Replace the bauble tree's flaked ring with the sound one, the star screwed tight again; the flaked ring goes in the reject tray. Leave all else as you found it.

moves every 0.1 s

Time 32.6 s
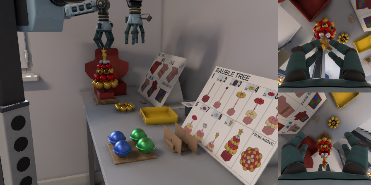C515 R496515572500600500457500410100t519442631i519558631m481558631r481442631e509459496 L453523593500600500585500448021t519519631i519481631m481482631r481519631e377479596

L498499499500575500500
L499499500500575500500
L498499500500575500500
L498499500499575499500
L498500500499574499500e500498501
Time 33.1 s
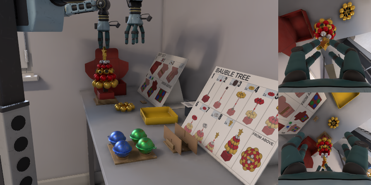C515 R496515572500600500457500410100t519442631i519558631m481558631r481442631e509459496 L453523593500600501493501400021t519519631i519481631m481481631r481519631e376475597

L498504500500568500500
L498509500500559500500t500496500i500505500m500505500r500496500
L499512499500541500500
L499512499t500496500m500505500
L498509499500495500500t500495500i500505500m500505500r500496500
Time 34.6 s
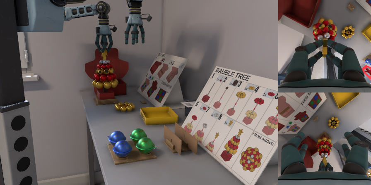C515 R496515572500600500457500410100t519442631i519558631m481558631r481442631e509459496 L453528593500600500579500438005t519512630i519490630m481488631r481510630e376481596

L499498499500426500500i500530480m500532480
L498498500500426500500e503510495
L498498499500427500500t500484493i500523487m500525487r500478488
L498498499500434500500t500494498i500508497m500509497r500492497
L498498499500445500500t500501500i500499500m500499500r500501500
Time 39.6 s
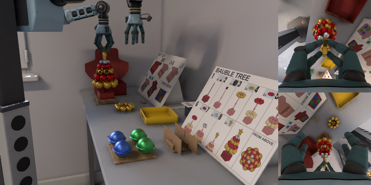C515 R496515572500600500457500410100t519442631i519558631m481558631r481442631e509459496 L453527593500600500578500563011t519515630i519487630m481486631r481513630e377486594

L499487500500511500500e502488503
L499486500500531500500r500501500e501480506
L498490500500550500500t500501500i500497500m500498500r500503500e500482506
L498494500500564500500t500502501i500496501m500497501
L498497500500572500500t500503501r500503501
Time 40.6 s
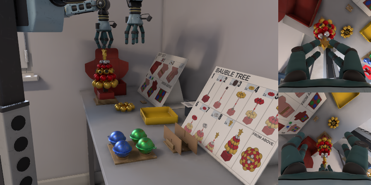C515 R496515572500600500457500410100t519442631i519558631m481558631r481442631e509459496 L453523593500600500564500423021t519519631i519481631m481481631r481519631e377476597

L498499500500575500500
L499499500500575500500
L498499500500575500500e501498500
L498502500500571500500
L498507499499565500500
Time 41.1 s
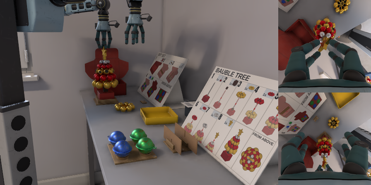C515 R496515572500600500457500410100t519442631i519558631m481558631r481442631e509459496 L453523593500600501462501407021t519519631i519481631m481481631r481519631e376474598

L499511499499551500500
L499513499500532500500
L498511500500516500500t500496500i500505500m500505500r500495500
hold
L498502500t500496500i500505500m500505500r500495500
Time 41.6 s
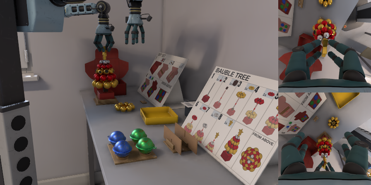C515 R496515572500600500457500410100t519442631i519558631m481558631r481442631e509459496 L453527593500600500424500435016t519516631i519484631m481484631r481516631e376475598

Lt500496500i500505500m500505500r500495500
Lt500501500i500505500m500501500r500495500
Li500505500r500495500
Lt499500500i500501499m500502499r500499499
Lt500488496i500517492m500519492r500483492
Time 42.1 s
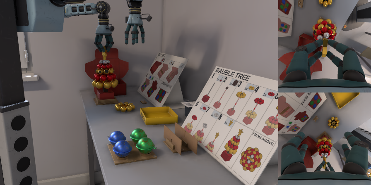C515 R496515572500600500457500410100t519442631i519558631m481558631r481442631e509459496 L453527593500600500424500435011t519516631i519489631m481485631r481511631e376475598

Lt500477489i500531480m500533480r500469480
Lt500472484i500539470m500541470r500461470
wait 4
L499498499
hold
hold
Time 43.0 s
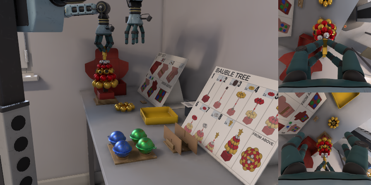C515 R496515572500600500457500410100t519442631i519558631m481558631r481442631e509459496 L453528593500600500424500435005t519512630i519491630m481488630r481510630e376476598

L498497499500485499500
L498497499500468499500
L498498499500448500500
L499497499500436500500
L499497499500429500500
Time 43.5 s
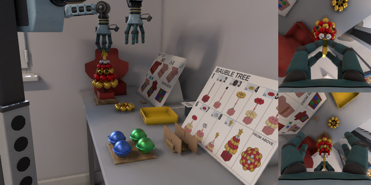C515 R496515572500600500457500410100t519442631i519558631m481558631r481442631e509459496 L453528593500600500473500404005t519512630i519491630m481488630r481510630e376476598

L499497499500426500500
L498498499500425500500e502508497
L498498499500425500500
L498498499500425500500
L498498499501425500500
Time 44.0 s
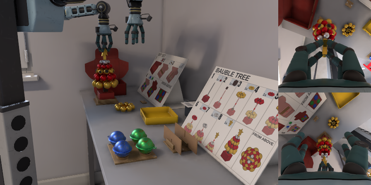C515 R496515572500600500457500410100t519442631i519558631m481558631r481442631e509459496 L453527593500600500573500431005t519512630i519491630m481488630r481510630e376479597

L498498499501424500500
L498498499501424500500
L499497499500424500500e503510495
L499497499500426500500
L498498499500434500500
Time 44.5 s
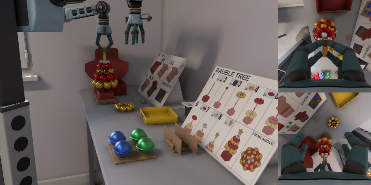C515 R496515572500600500457500410100t519442631i519558631m481558631r481442631e509459496 L453527593500600500594500533005t519512630i519491630m481488630r481510630e377483595

L498497499500445500500
L498494499500465500500
L498491499500482500500
L498490500
L498490500
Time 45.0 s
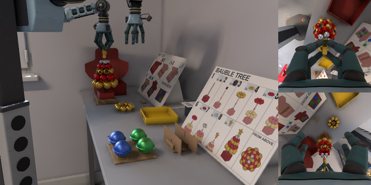C515 R496515572500600500457500410100t519442631i519558631m481558631r481442631e509459496 L453525593500600500574500568005t519512630i519491630m481488630r481510630e377483595

L498492500
hold
L499497499
hold
hold
hold
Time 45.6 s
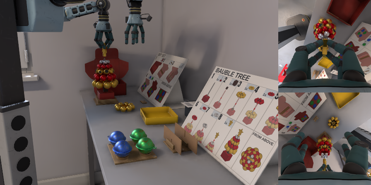C515 R496515572500600500457500410100t519442631i519558631m481558631r481442631e509459496 L453523593500600500574500567005t519512630i519491630m481488630r481510630e378482595

hold
Rt500511500i500489500m500489500r500511500 L498494500
Rt500512500 L497487500e500489503
Rt500511500i500489500m500489500r500511500 L496475501500499500500e500478506
R498500500t500510500i500490500m500490500r500510500 L494467504500498500500e498467509
R493501502t500503500i500496500m500496500r500504500 L487468512500493500500e491467512
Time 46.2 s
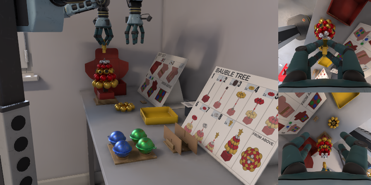C515 R496515572500600500457500410073t519456631i519545632m481545632r481455632e509459496 L452517594500600500573500568005t519512630i519491630m481488630r481510630e377477597

R487503505t500514499i500479498m500479498r500521498 L478475522500488500500e480473515
R476508510500501500500t500503500i500496500m500496500r500504500 L467485534500482500500e470486517
R467511515t500505499i500494499m500494499r500506499 L460493542500479500500
R464512516t500497500i500505500m500505500r500495500 L456497546500477500500
R467511515500501500500 L455499547499476500500
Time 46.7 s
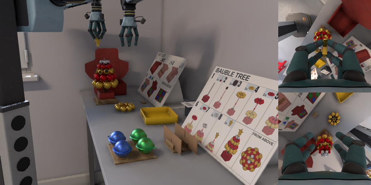C515 R487519576500600500456500410056t519464631i519536631m481536631r481464631e507460502 L440510607500600500555500584005t519512630i519491630m481488630r481510630e365470604

R468511514t500497500 L455500546500475501500
R468511514500501500500 L456500545500475501500
R469511513 L459500542500477501500
R471510513 L463499538500479500500
R470510513501501500500 L471499530500484500500
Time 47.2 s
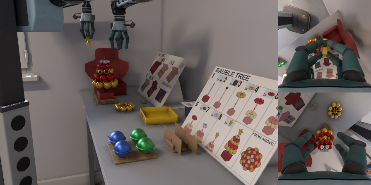C515 R474523583500600499455499411062t519461631i519539631m481539631r481461631e503462512 L423510626500600499523501597005t519512630i519491630m481488630r481510630e350471608

R468511514 L479499520501489500500
R469511513 L489499510
R470510513500501500500
R468511514 L499499500500499501500
R465513516e479505527
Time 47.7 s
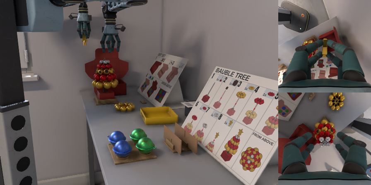C515 R462528589500600499454500411062t519461631i519539631m481539631r481461631e497464522 L418510632500600500513500599005t519512630i519491630m481488630r481510630e346471608

R469511514501501501500e481504522
R477508510
R487504505
hold
R498500499
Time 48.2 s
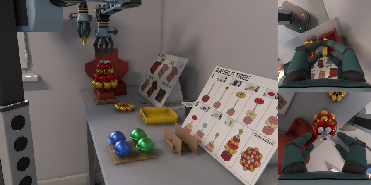C515 R453532594500600500453500412062t519461631i519539631m481539631r481461631e491465528 L417510632500600500513500599005t519512630i519491630m481488630r481510630e347470608

hold
hold
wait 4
R501500498 L501500498
R502500498
hold
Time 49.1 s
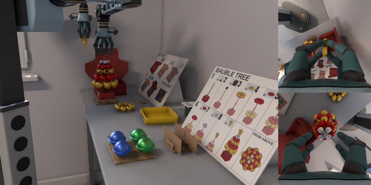C515 R453532593499600500453500412062t519461631i519539631m481539631r481461631e492465528 L418510632500600500513500599005t519512630i519491630m481488630r481510630e347471608

hold
hold
hold
R500505498500499499500
R500513498500498499500
R500521498500498500500
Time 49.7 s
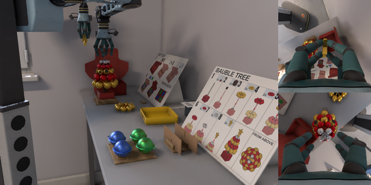C515 R453534593500600500454500411062t519461631i519539631m481539631r481461631e491466528 L418510632500600500513500599005t519512630i519491630m481488630r481510630e347471608

R500526498500498500500
R500525499
R500522499
hold
R499506498
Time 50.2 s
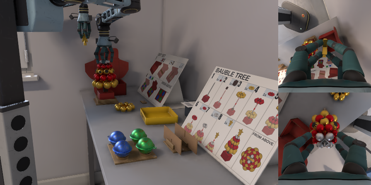C515 R453543593500600500456500410062t519461631i519539631m481539631r481461631e490470529 L418510632500600500513500599005t519512630i519491630m481488630r481510630e347471608

hold
R500500498
hold
Rt500506500i500494500m500494500r500506500
Rt500512500i500488500m500488500r500512500
Rt500509500i500492500m500492500r500508500
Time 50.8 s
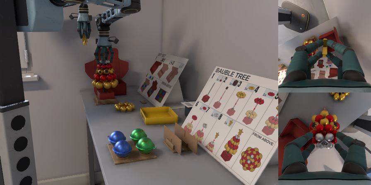C515 R453543593500600500456500410052t519466631i519534631m481534631r481466631e491470528 L418510632500600500513500599005t519512630i519491630m481488630r481510630e347471608

Ri500493499m500493499r500507499
Rt500508498i500487497m500487497r500513497
Rt500513497i500480495m500479495r500521495
R500499499m500480495r500520495
R500494499
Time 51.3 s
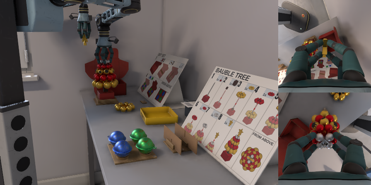C515 R453543593500600500455500410040t519472630i519528631m481529631r481471631e491470528 L418510632500600500513500599005t519512630i519491630m481488630r481510630e347471608

R500488499
R499478499
R499471499 Lt500475486m500539470r500462470
R499470499
R500475498
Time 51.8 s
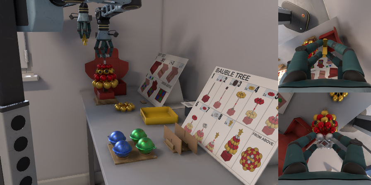C515 R453534593500600500455500410040t519472630i519528631m481529631r481471631e491467528 L418510632500600500513500599005t519512630i519491630m481488630r481510630e347471608

R500485498
R500492498
R500497499
hold
hold
hold
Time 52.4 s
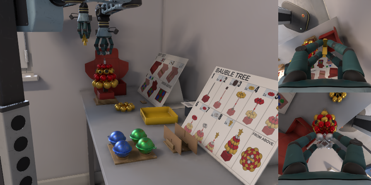C515 R453531593500600500455500410040t519472630i519528631m481529631r481471631e492465528 L418510632500600500513500599005t519512630i519491630m481488630r481510630e347471608

R499499493500499500500
R500499485
R500499470500497500500
R501501457500496500500
R501504449500496500500
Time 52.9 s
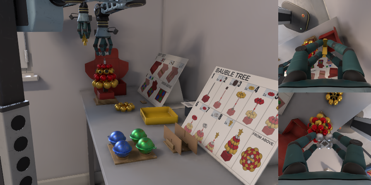C515 R453531583500600500459501409040t519472630i519528631m481529631r481471631e496464523 L418510632500600499513501599005t519512630i519491630m481488630r481510630e347471608

R501508449499496500500
R501511455499496501500
R500513462
R500520462499496500500
R500528459499496500500e510508479
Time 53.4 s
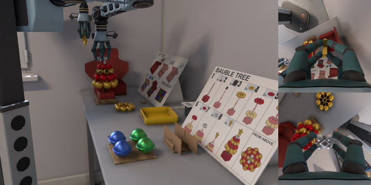C515 R454537566500600500464500407040t519472630i519528631m481529631r481471631e504466511 L418510632500600500513501599005t519512630i519491630m481488630r481510630e347471608

R500538455499495500500
R500545456499495500500
R500552460499494500500
R500556466500494500500
R500560472500494500500
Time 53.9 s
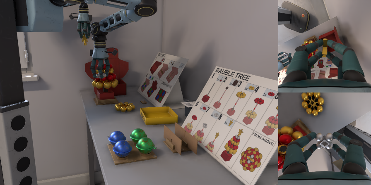C515 R454558549500600500471500404040t519472630i519528631m481529631r481471631e507474502 L418510632500600500513500599005t519512630i519491630m481488630r481510630e347471608

R499562477500495500500e496526498
R499564482500495500500e493527503
R499564486500495500500e491528505
R500562490501495500500e488529508
R500557493501495500500
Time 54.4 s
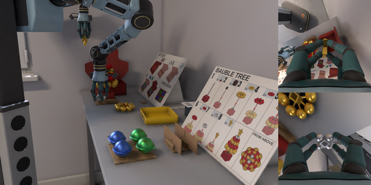C515 R454585543500600499478499402040t519472630i519528631m481529631r481471631e504486503 L418510632500600500513500599005t519512630i519491630m481488630r481510630e347471608

R500547497
R500537499
R499526500
R499517499
R500509499
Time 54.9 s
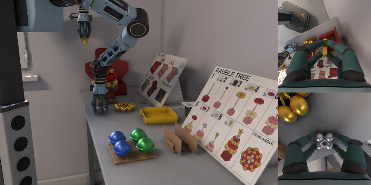C515 R454598543500600499480499402040t519472630i519528631m481529631r481471631e499494506 L418510632500600500513500599005t519512630i519491630m481488630r481510630e347471608

Rt500508498i500486496m500485496r500515496
Rt500503499i500495499m500495499r500505499
Rt500499500i500501500m500501500r500499500
Rt500497500i500503500m500503500r500497500
Rt500496500i500504500m500504500r500496500
hold
Ri500503500
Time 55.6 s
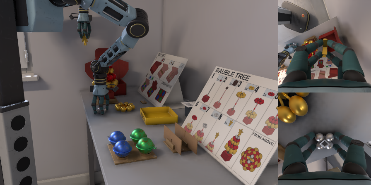C515 R454599543500600500480500402049t519467630i519533631m481533631r481467631e499494506 L418510632500600500513500599005t519512630i519491630m481488630r481510630e347471608

Rt500498500r500498500
Ri500502500m500501500
Rt500499500
Rt500499501
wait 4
R499500500
hold
hold
hold
R499493499
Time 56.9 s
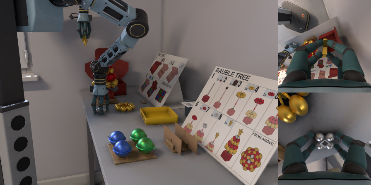C515 R454599543500600500480500402053t519465631i519534631m481534631r481466631e499494506 L418510632500600500513500599005t519512630i519491630m481488630r481510630e347471608

R499484499
R500469500
R500455500500502500500t500494500i500506500m500507500r500494500e512476495
R499443502500503500500t500482500i500518500m500518500r500482500
R499435503499504500500t500480500i500521500m500521500r500480500
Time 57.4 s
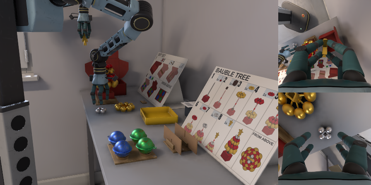C515 R454583543500600501478501402074t519454632i519544631m481544631r481456631e503487503 L418510632500600500513500599005t519512630i519491630m481488630r481510630e347471608

R500432505499505500500
R500431507499505500500i500508500m500508500
R499432511499505500500e508468497
R499432515499505500500e505469501
R499434521499505499500e501468509
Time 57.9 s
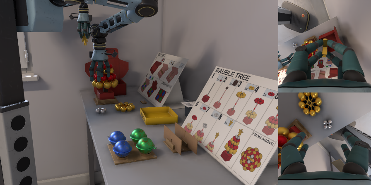C515 R454554548500600500471500404095t519444631i519556631m481556631r481445631e508474500 L418510632500600500513500599005t519512630i519491630m481488630r481510630e347471608

R499436526499506499500
R498440534499506500500
R498445540500505500500
R498455544500505500500
R498465544500504500500
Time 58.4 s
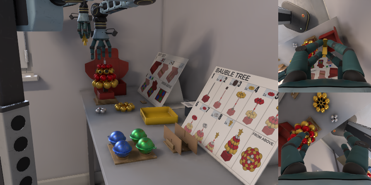C515 R454532563500600500463500407096t519444631i519556631m481556631r481445631e506464507 L418510632500600500513500599005t519512630i519491630m481488630r481510630e347470608

R498477540500504500500
R499485537500503500500
R499493542501504500500
R499500550501504500500
R499511553501504500500
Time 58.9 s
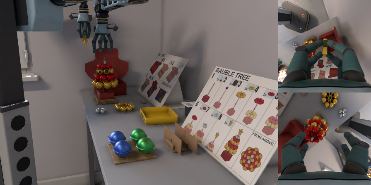C515 R453527582500600499458499409096t519444631i519556631m481556631r481445631e499462519 L418510632500600500513500599005t519512630i519491630m481488630r481510630e347470608

R498521549501504500500
R498534533
R499541517
R500542505
R501538499 L500499497
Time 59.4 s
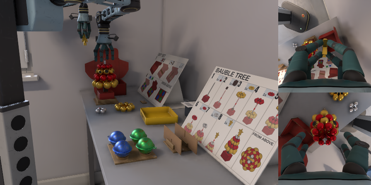C515 R453542594500600499456499410096t519444631i519556631m481556631r481445631e490469529 L418510632500600500513500599005t519512630i519491630m481488630r481510630e347470608

R501530498
R500523498
R500514498
hold
hold
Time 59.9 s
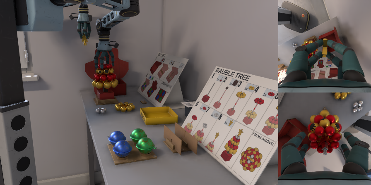C515 R453549593500600499456499410096t519444631i519556631m481556631r481445631e489473529 L418510632500600500513500599005t519512630i519491630m481488630r481510630e347470608

hold
hold
Rt500505500i500494500m500495500r500507500
Rt500511500i500488500m500488500r500512500
Rt500511500i500488500
Rt500504500i500495500m500496500r500505500
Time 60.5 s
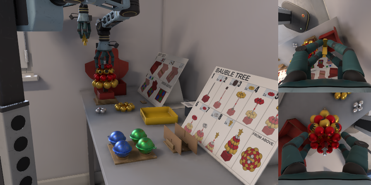C515 R453549593500600500456500410078t519453631i519547631m481548631r481453631e490473529 L418510632500600500513500599005t519512630i519491630m481488630r481510630e347470608

Ri500499500r500501500
Rt500505500i500492500m500492500r500510500 Lm500540469
Rt500511500i500483500m500483500r500518500
Rt500514500i500477499m500477499r500524499
R500498499
R500495499
R500489499t499512499
R499480499
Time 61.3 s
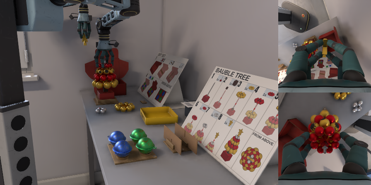C515 R453547593500600500456500410074t519456631i519546631m481546631r481455631e490473529 L418510632500600500513500599005t519512630i519491630m481489630r481510630e347470608

R499471499
R499464499
R500462498e503479499
R500466499e501481501
R500475499e501487500
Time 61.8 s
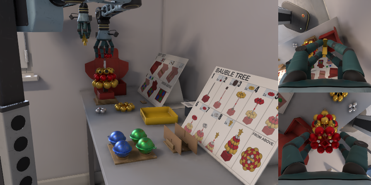C515 R453534593500600500456500410074t519456631i519546631m481546631r481455631e491466528 L418510632500600500513500599005t519512630i519491630m481489630r481510630e347471608

R500485499
hold
hold
hold
R502499492500501500500
R505499484
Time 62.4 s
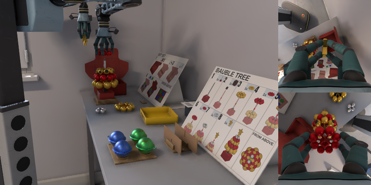C515 R453531593500600500456500410074t519456631i519546631m481546631r481455631e492464528 L418510632500600500513500599005t519512630i519491630m481489630r481510630e347471608

R511499469500502500500
R516501456500502500500
R520503446500503500500
R521506444
R518508451499502500500
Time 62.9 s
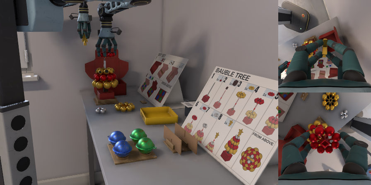C515 R460532576500600501453501412074t519456631i519546631m481546631r481455631e502464513 L418510632500600500513501599005t519512630i519491630m481489630r481510630e347471608

R515509459499502500500
R514513460
R516517456499502500500
R518524449499503500500
R520529445499503500500
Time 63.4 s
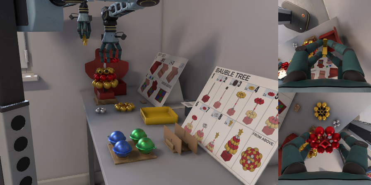C515 R467538558500600501450501413074t519456631i519546631m481546631r481455631e509466496 L418511632500600499513501599005t519512630i519491630m481489630r481510630e347471608

R520536445499503500500
R519540447499503500500
R518546450499504500500
R516549453e498511463
R515553457500503500500e497510470
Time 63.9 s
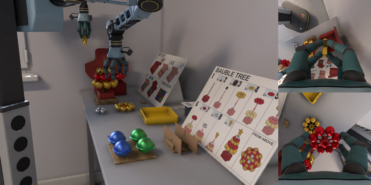C515 R475556536500600500446500416074t519456631i519546631m481546631r481455631e511471475 L418510632500600500513500599005t519512630i519491630m481489630r481510630e347471608

R514555460500503500500e497509478
R512558465500504500500
R510560469
R507561476500503499500
R506559482500503499500
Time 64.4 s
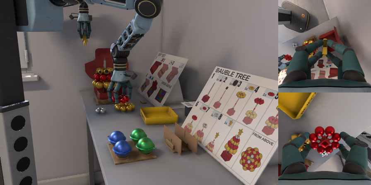C515 R480581522499600500442499418074t519456631i519546631m481546631r481455631e510477471 L418510632500600500513500599005t519512630i519491630m481489630r481510630e347471608

R503551490
R501541495
R499528498
R499518499
R499509499
